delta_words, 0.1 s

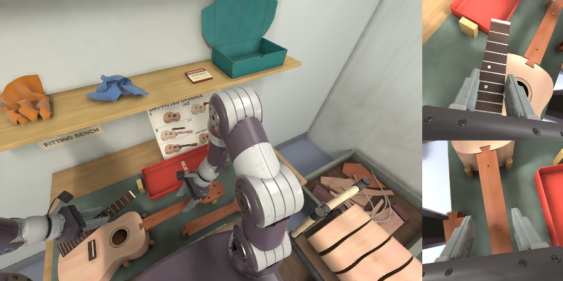R -103 663 294, -54 79 -27, -46 -1 89, 58. L -379 628 225, 43 77 48, 75 -1 -66, 40. Base. Camera 800, 0 74 68, 100 0 0

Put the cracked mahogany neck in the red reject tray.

R right 37 up 10 near 2 tipright 1 L right 32 down 3 away 18 cw 4 close 39 B500500500
